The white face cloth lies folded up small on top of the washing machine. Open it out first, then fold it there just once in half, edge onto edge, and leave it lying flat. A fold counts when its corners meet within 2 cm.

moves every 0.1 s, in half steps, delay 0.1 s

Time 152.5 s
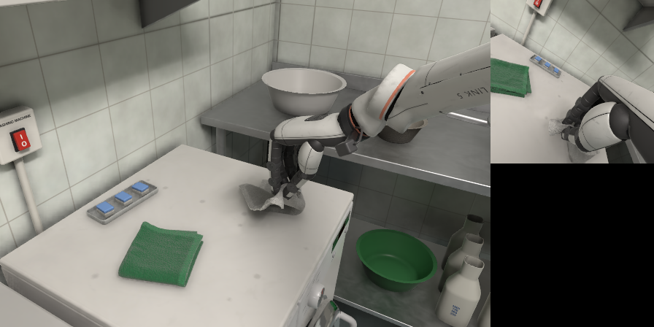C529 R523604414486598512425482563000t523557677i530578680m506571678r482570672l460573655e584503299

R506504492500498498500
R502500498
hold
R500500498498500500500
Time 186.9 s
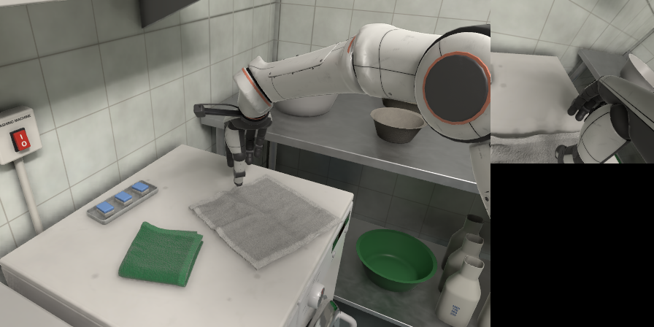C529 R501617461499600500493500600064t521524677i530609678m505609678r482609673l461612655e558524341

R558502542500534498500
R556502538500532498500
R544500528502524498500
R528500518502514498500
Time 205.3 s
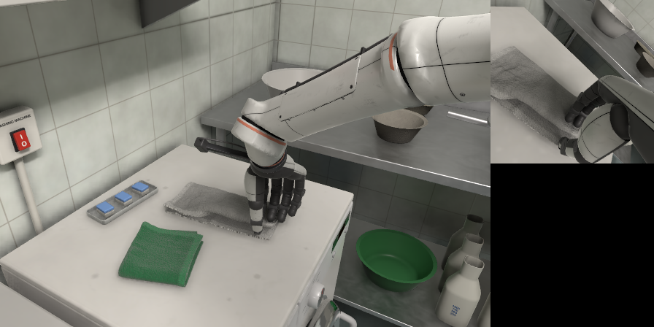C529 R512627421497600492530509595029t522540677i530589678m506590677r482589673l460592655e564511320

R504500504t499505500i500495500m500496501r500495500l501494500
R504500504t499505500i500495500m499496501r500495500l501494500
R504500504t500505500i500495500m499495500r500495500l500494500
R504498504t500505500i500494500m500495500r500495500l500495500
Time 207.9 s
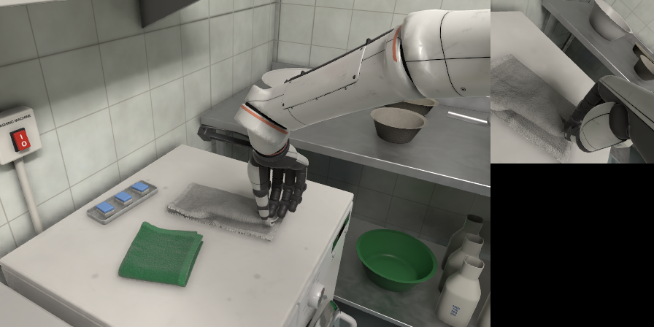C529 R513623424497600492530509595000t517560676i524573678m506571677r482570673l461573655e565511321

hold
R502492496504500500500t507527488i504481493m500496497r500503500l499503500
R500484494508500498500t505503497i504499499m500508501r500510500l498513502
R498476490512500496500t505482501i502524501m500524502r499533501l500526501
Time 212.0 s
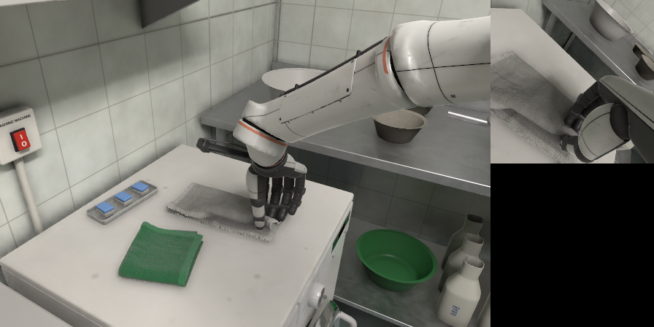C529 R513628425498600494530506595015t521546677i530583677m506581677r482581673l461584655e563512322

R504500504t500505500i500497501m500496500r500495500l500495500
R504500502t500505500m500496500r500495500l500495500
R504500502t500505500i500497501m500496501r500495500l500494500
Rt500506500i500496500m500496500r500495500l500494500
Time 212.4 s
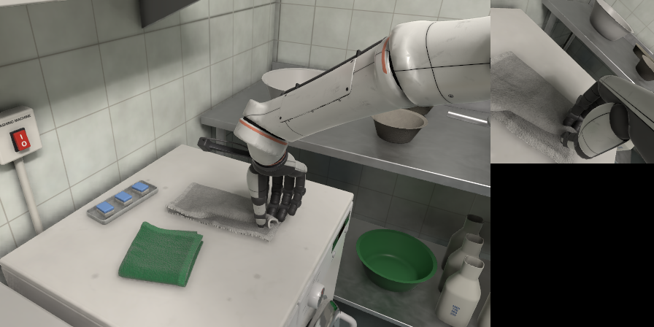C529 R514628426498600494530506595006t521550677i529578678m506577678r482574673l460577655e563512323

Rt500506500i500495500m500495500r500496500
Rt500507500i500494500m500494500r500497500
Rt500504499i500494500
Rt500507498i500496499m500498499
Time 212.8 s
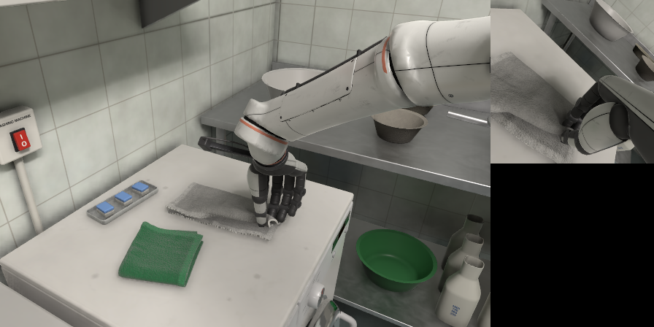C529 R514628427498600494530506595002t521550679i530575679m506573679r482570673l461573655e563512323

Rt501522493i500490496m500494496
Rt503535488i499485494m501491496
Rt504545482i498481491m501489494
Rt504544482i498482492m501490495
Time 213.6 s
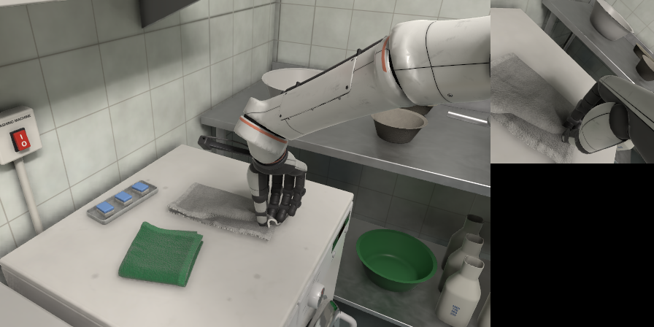C529 R514627427498600492530508595000t520553678i526575679m506572678r482570673l461573655e563512323

R508474510484500506500i502478491
R508474514478500508500
R508478518472500508500
R508484518470500508500
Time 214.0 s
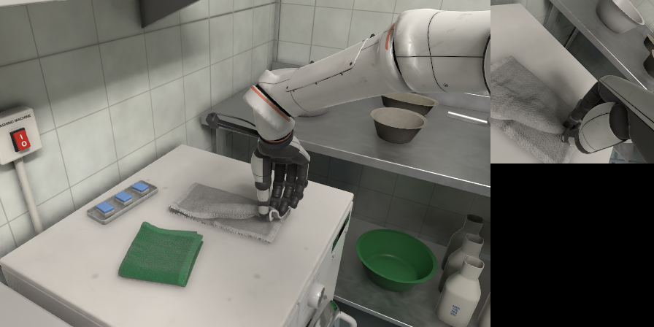C529 R515622429493597476530525592000t521553678i528575679m506572678r482570673l461573655e564514329

R506484516472500510500
R506488512478500508500
R504492508486500506500
R502496502
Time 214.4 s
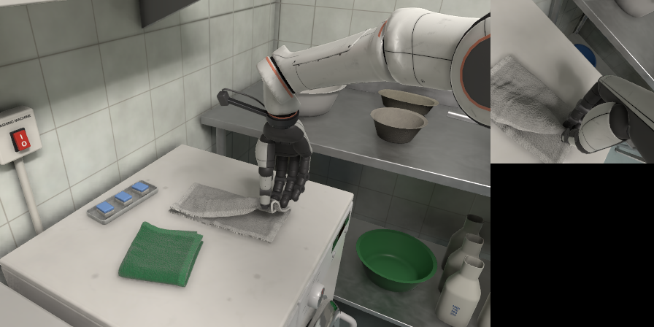C529 R515620431487591460528542586000t521553678i528574679m506572678r482570673l461573655e563519337

hold
hold
R504500502488500504500t505541483i500479491r500501500
R506502506474500508500t503526490i501493497m500500498r499508501l499508501
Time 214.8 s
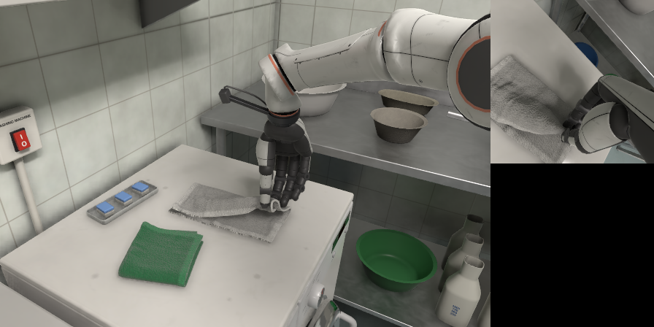C529 R515620431486589457527546585000t521553678i528574679m506572678r482570673l461573655e563520339

R506502510470500510500t501498497i502512499m500518501r499522501l498518501
R504500508474500510500t500479499i502523500m500526501r500528500l500528500
R502498500486500506500t500473500i501527499m500521500r501521500l501524499
R502496496m500516499r501511499
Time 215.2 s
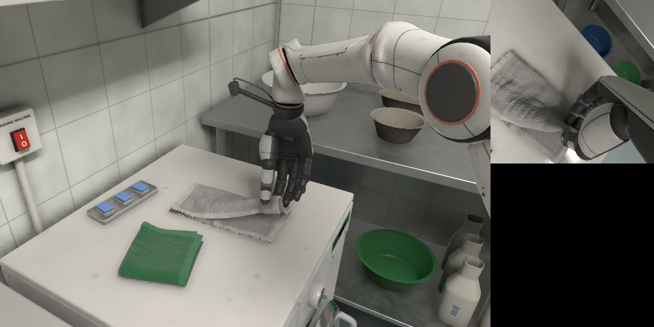C529 R516620432481579442524561575037t521538677i530596679m506595678r482597673l460600656e563527348

R500494494500500500500t500491500i500508499r500507499l501507499
R500496494t500499500i500501500m500505500
R500496494i500499500r500503500
R500494494
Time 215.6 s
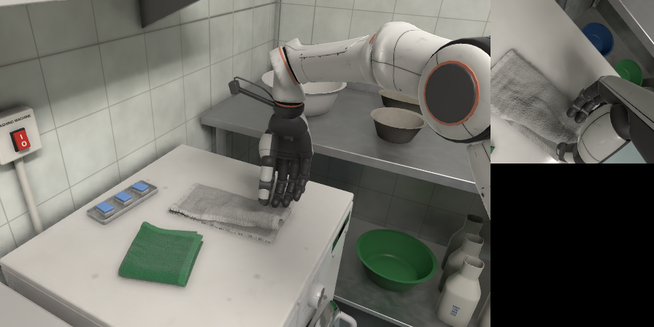C529 R515619431481579442524561575053t521529677i530604678m506603678r482604672l461607655e563527347

R500494494
hold
R502496494
R502494494
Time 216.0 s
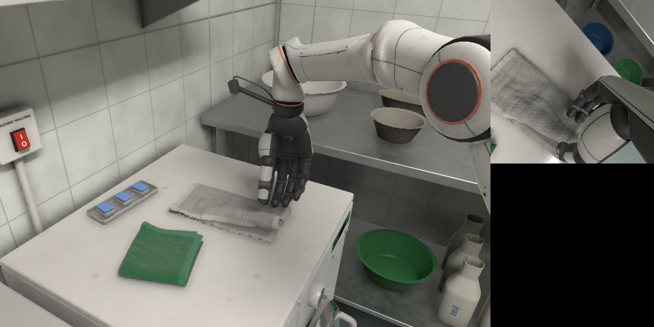C529 R515618430481579442524561575052t521530677i530603678m506603678r482604673l461607655e563526347

R500494494
R500494494
R500494494
hold
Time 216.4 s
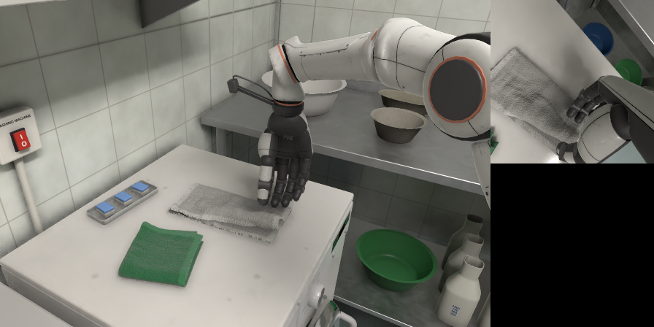C529 R515617429481579442524561575052t521530677i530603678m506603678r482604673l461607655e563525346

hold
R502498498
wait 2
Rt499490500m499493502r499493502l499490501
Rm500486496r499486497l499487500
Rt499492500m501486495r499486496l500487499
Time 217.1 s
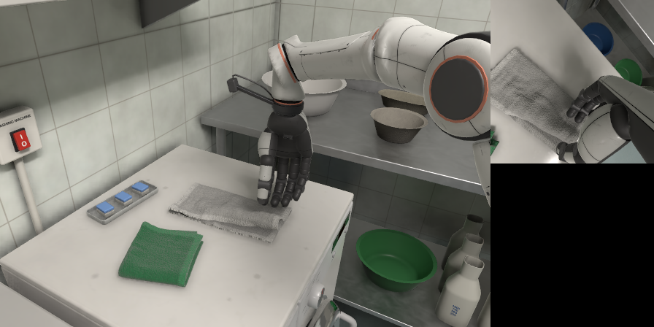C529 R515617429481579442524561575055t521525677i530603678m505600679r481600674l460602655e563525346

Rm501486495r500486496l501487498
Rm501487494r501487495l502488498
Rm501487494r502487495l503488497
Rm501488493r502488494l504489497
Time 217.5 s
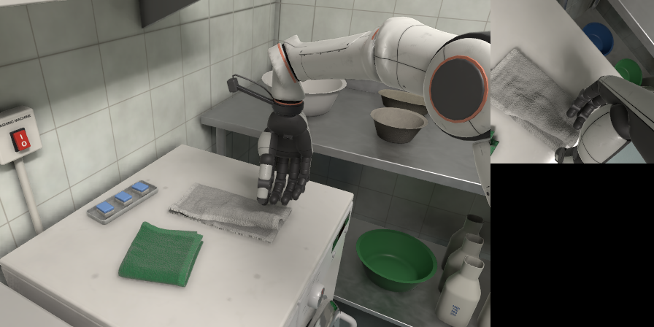C529 R515617429481579442524561575050t520520677i530603678m507580671r482581667l461585653e563525346

Rm500488493r502488493l504489496
Rm500489492r501488493l504490496
Rm500489492r501489493l504490495
Rm500489491r502489492l504490495
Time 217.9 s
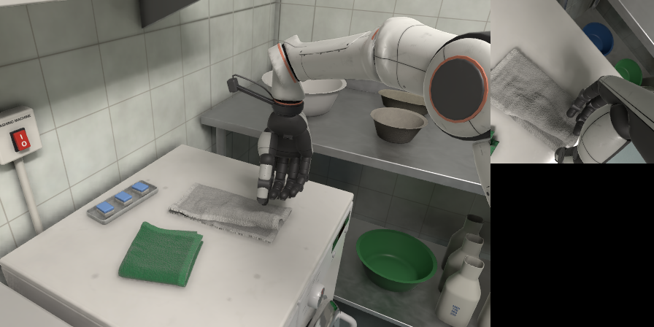C529 R515617429481579442524561575043t520520677i530603678m507565661r484566659l466571648e563525346

Rm500490491r502490492l504490494
Rm500490491r502490491l504491494
R504496496500504500500m500491490r503491491l505491493
R508496494500510500500m500492490r501491491l505492493
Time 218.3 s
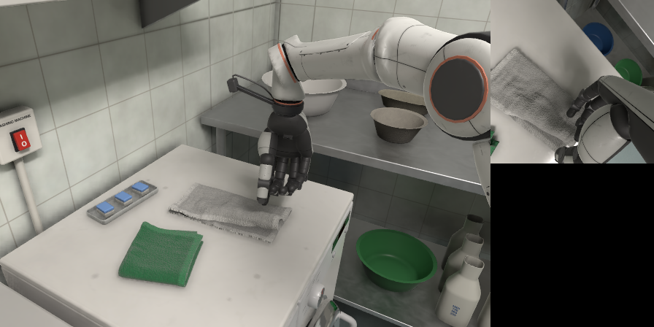C529 R515617429481579442524561575036t520520677i530603678m507552650r486552648l470558641e563525345

R516494490500520500500t500499500m500492490r501492490l505492493
R522492486500530500500m501493489r500492490l505493492
R524490484502534500500t500498500m501493489r501493490l505493492
R524490482502536500500m500494489r501493490l505493492
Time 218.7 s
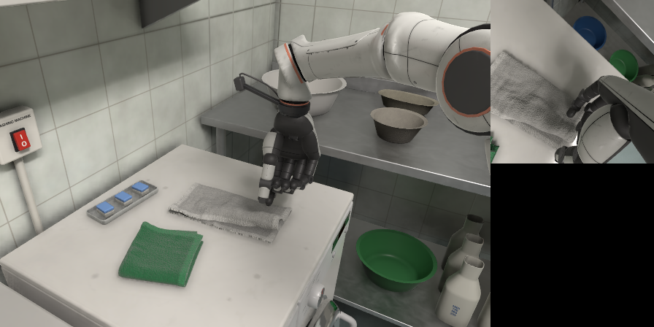C529 R517616427471579446537561570032t520520677i530603678m508542636r488542635l472548632e566521341

R524490482500536498500t499500500m500496491r501494489l506494491
R524490480500536498500t500502500m500498493r500494489l505495492
R522492482500536500500m500500495r500496491l505497493
R520492482500536500500m500501496r500498493l505498494
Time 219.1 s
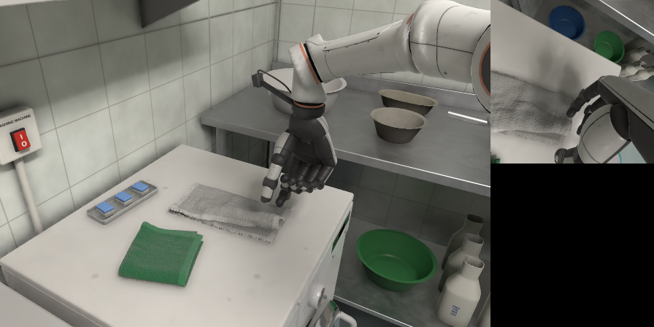C529 R521614424457580457556561557030t520519677i530603678m508537624r489534622l474540622e570516334

R518496482500536498500m500501496r500500495l505500495
R514498482500536498500m500501496r499501496l504500496
R510502484500536498500m500501496r499501496l504500496
R508504486500534498500m500501496r499501496l504500496
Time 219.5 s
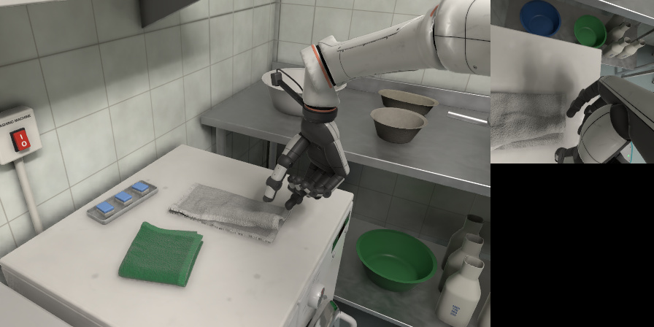C529 R524614421447580472570560539030t520520677i530603678m508538619r489533615l474538616e572512328

R506506484498536498500m500501496r499501496l504500496
R506506484498536500500m500501496r499501496l504501496
R506506484500536500500m500502496r499502496l504501496
R506506484500536498500m500502496r499502497l504501496
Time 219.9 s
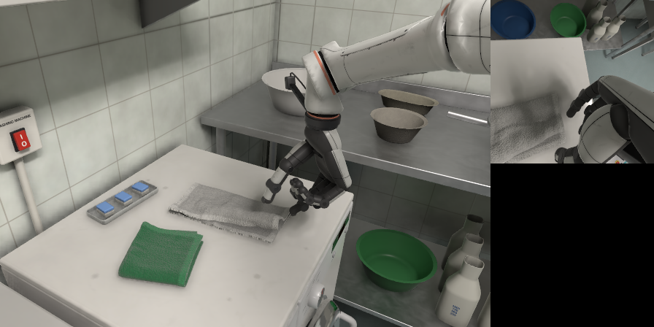C529 R525616419442580487578560517030t520520677i530603678m508540614r489534610l474538612e573510324

R504506484500536498500m500502496r499502497l504500495
R502506486500534500500m500502496r499502496l504500495
R498510488500530500500m500502496l504500495
R492514492498526500500m500502496r499502497l503501496
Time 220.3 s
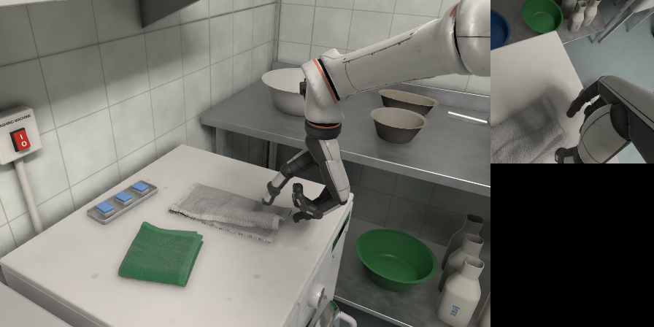C529 R525618417441581505580559494032t520520677i530603678m508543608r489536604l474538606e573509321

R486516496498522500500m500502496r499502497l503501496
R482516500500516500500m500502497r499502497l503501496
R486512500500508500500m500502497r499502497l503501495
R492506500500504500500m500502497r499502497
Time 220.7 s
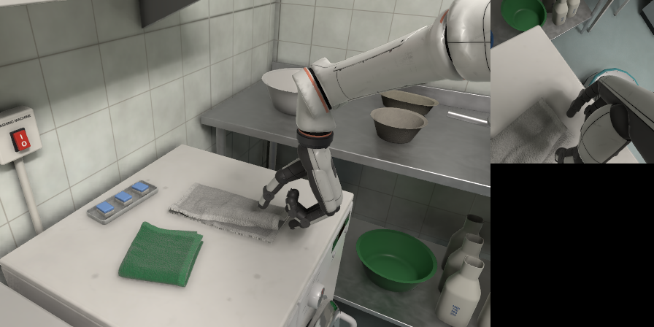C529 R522622417442581512579559484033t520520677i530603678m508545604r488538600l474539603e571510323

R498500500500502500500m500502497r499502497l503501496
R500500498m500503497r499503497l503501496
Rm500503497r499503497l503501496
Rm500503497r499503497l502501496
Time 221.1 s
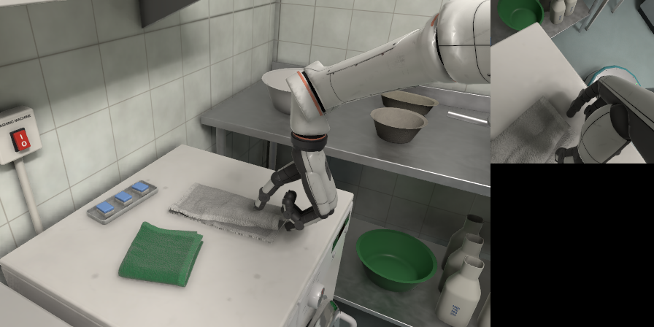C529 R521622417443581513579559482035t520520677i530603678m508550598r488542594l474540597e571510323

Rm500503497r499503497l502502496
R498498500500500502500m500503497r499503497l502502496
R494498500m500503497r499503497l502502496
R490498502502500504500m500503497r499503497l502502496
R486496504502500506500m500503497r499503497l502502496
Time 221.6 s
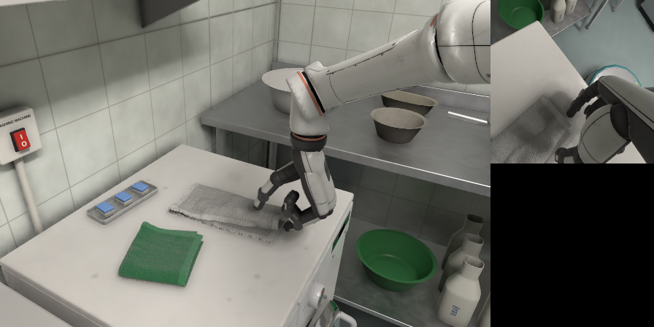C529 R520622417442580513578560482037t520520677i530603678m508554594r487546590l473543592e570510323

R484496504502500508500m500503497r499503498l502502496
R482498504502500508500r499503498l501502496
R484498504502500506500r499503498l501502496
R484496504502500504500r499503498l501502496
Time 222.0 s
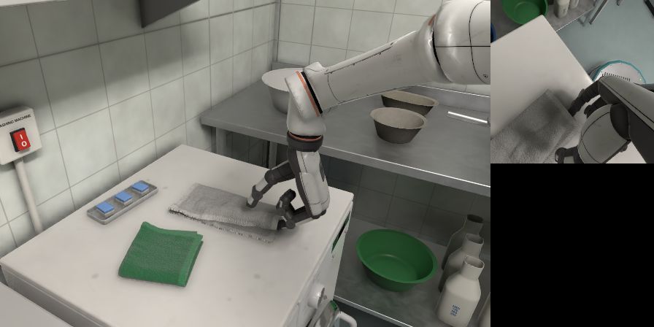C529 R516622419438577514575564483039t520520677i530603678m508557591r487550586l473545588e570511324

R488496502500500504500r499503498l501502497
R492496502500500504500l501502497
Rl501502497
R500498498l501502497
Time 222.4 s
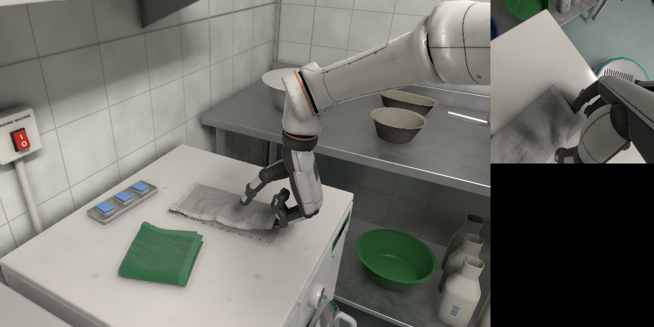C529 R513622420436575514574566483039t520520677i530603678m508557591r486553584l472547584e569511325

Rl501502497
Rl501502497
Rl500502497
R502496500496500502500l500503498
R504494502490500504500l500503498
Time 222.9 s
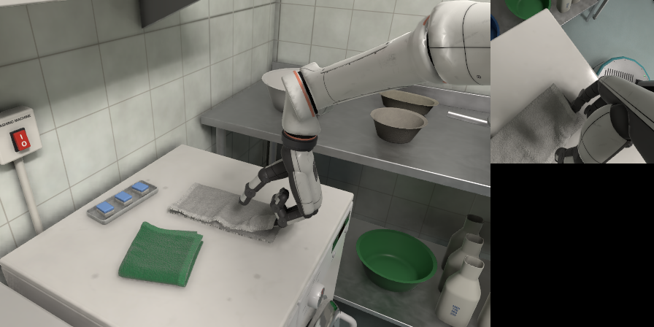C529 R513622420436575514573566483039t520520677i530603678m508557591r486553584l470550580e569511325

R506494504482500508500l500503498
R506494506478500510500
R506492508476500512500
R504490506474500512500
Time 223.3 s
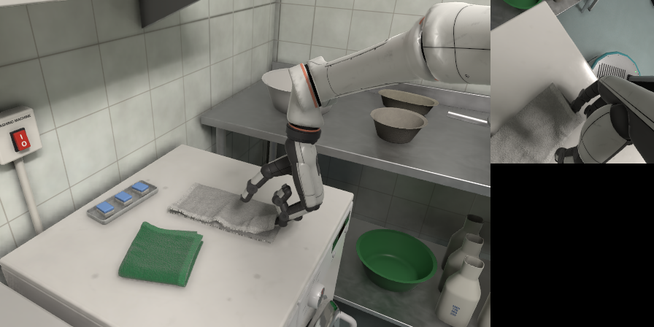C529 R513620420432573504570567473039t520520677i530603678m508557591r486553584l470554578e569515333

R504492504474502512500
R504494506474502512500
R504496506474500512500
R504498504474500510500
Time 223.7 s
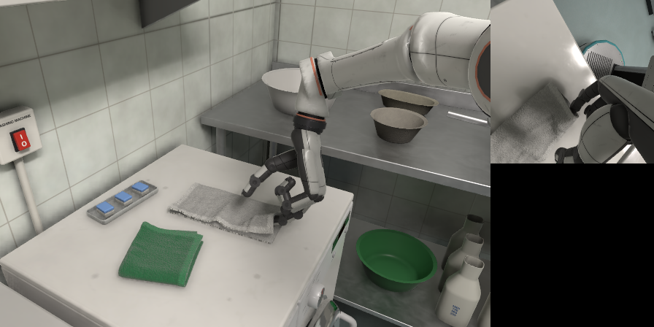C529 R513618421426566491563566459039t520520677i530603678m508557591r486553584l470554578e569522343

R504500504474500510500
R504500502474500510500
R504500504474502508500
R502500504474502508500
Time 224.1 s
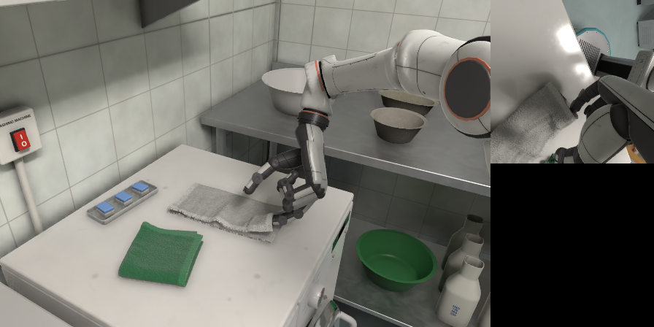C529 R514618421421558479559560446039t520520677i530603678m508557591r486553584l470554578e569531354

R502500502480500508500
R502500500486500506500
R502500498492500504500
hold
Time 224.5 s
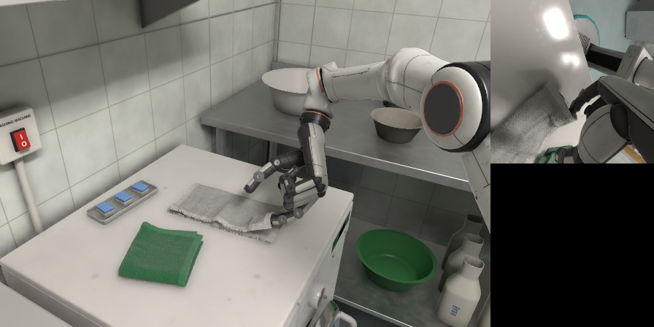C529 R514618422419551472556554437039t520520677i530603678m508557591r486553584l470554578e569537359

hold
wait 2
R500500498
R498504496498498500500
R496508494496498498500
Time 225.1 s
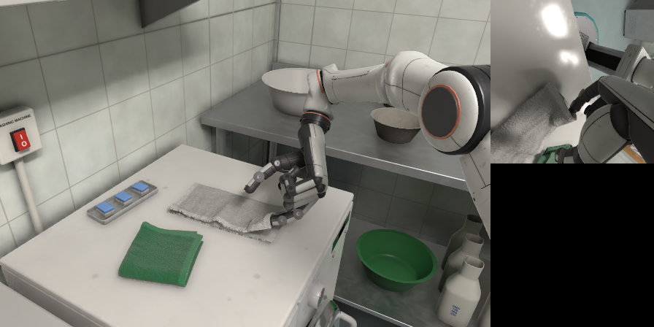C529 R514618422419550471556554437039t520520677i530603678m508557591r486553584l470554578e569538360

R494512494494498498500
R494512492492498498500
R494510490492496498500
R496506490
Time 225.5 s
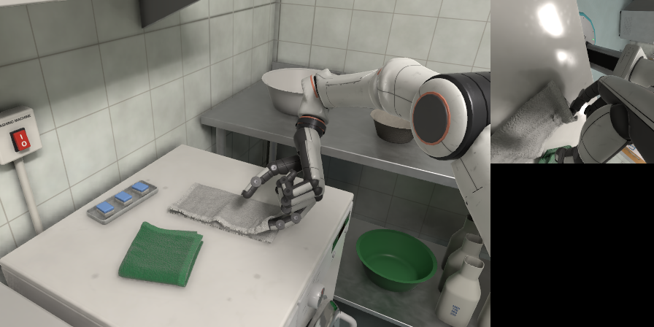C529 R512621420420550467558550436039t520520677i530603678m508557591r486553584l470554578e567542362

R496504492498498500500
hold
hold
hold
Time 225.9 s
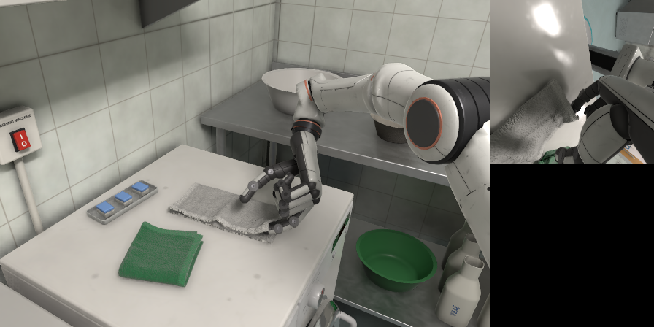C529 R511622419421550465559549436039t520520677i530603678m508557591r486553584l470554578e567542363

R502498494500500498500
R500498490500498498500
R500498486502498498500
R500500482504498498500
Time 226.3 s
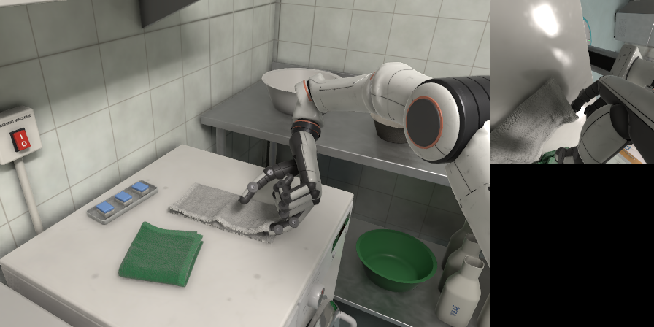C529 R511622417422551465560548436039t520520677i530603678m508557591r486553584l470554578e567541361

R500498480504498496500
R500498478504496496500
R506498478506496496500
R510498476508498496500
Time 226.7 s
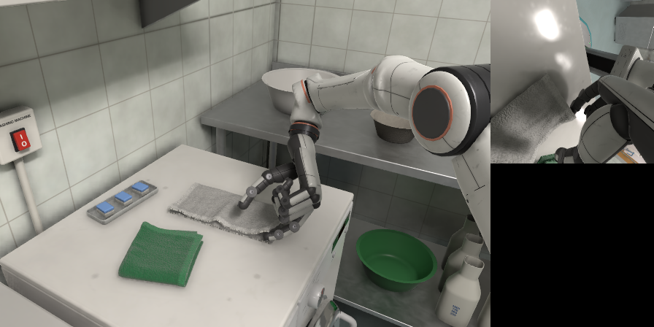C529 R511622413424554465563549439039t520520677i530603678m508557591r486553584l470554578e566536357

R510496474508498496500
R510494474508498494500
R510494474510498494500
R512492476514496494500
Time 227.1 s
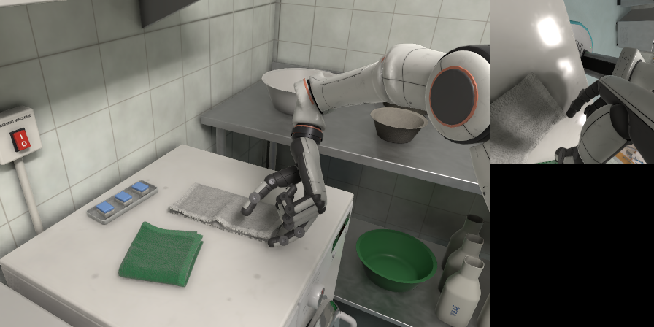C529 R513622408426559468565551444039t520520677i530603678m508557591r486553584l470554578e567528350

R510488476518496492500
R508484476524496490500
R508482476526494488500
R508482476528494488500
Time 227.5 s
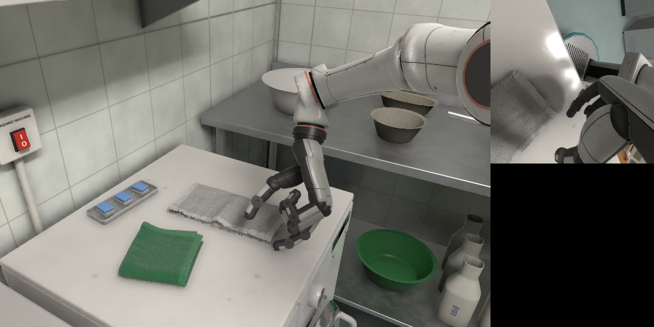C529 R515620403431568476570555455039t520520677i530603678m508557591r486553584l470554578e568518338

R508484476526496488500
R508484476524496490500
R506486482522496492500
R504490486516498494500
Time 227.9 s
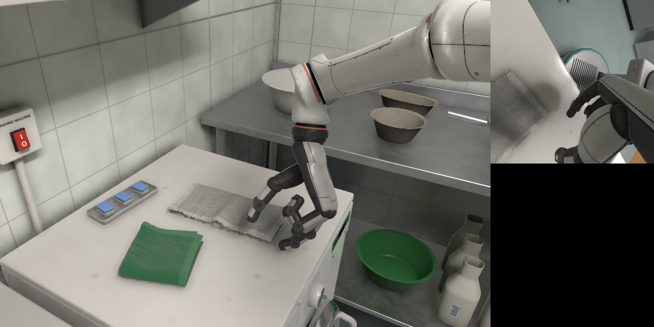C529 R517617400437576488575558468039t520520677i530603678m508557591r486553584l470554578e571511324

R502494492
hold
hold
hold
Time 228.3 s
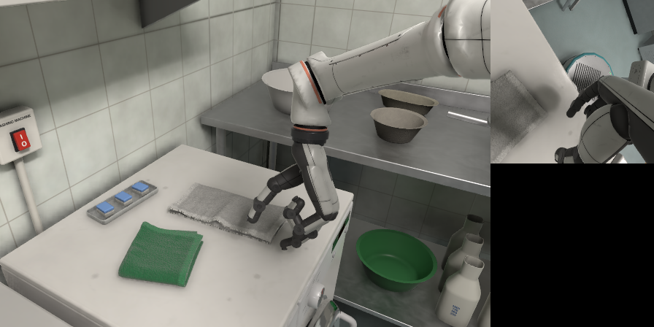C529 R517617399438578490576557470039t520520677i530603678m508557591r486553584l470554578e571510322

R500494496502496496500t501505500i500505500m500497523r500496522l503495517
R496490492506490494500t501504500i500506500m499528575r498522573l500510557
R488482488510482490500m498545579r496549582l491558574
R484476484512476486500l489563555
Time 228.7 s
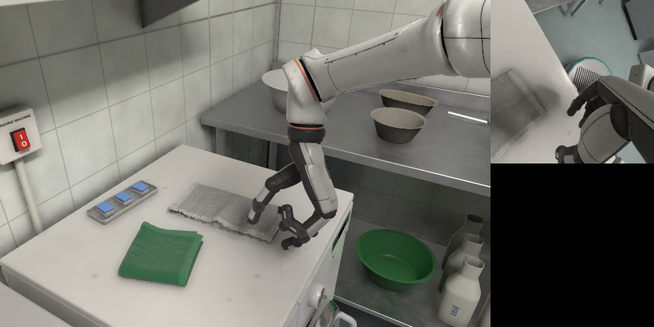C529 R516615398442581489581555478047t521524677i530609678m507576660r484569653l469564636e570509320

R480472482516474484500m499526514r499532517l493542518
R478472482516472482500m500515506r500517505l498515501
R478472480516472482500m500510504r500511503
R478474480516472484500
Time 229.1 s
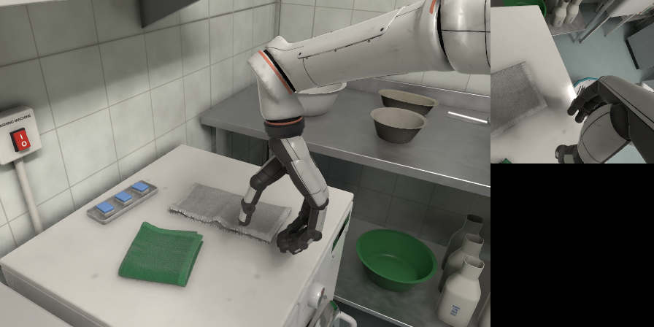C529 R512610394456589488590544503063t521524677i530609678m506608678r483607672l461612655e569508315

R478474480516472484500
R476476480516470482500
R470482482516470484500
R466488484514470484500
